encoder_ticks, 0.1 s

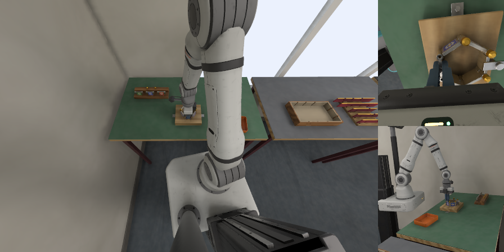R joints -8 23 135 0 22 -70, 422 48 60, 0 0 -100, 98 -21 0, 5. Torso joints 491. Base. Camera -11 136 706, 49 -10 -87, -21 -98 0
1963,2315,3583,2048,2295,1250,5,491,0,0,2048

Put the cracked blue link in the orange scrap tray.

1963,2301,3583,2049,2309,1250,0,491,0,0,2048
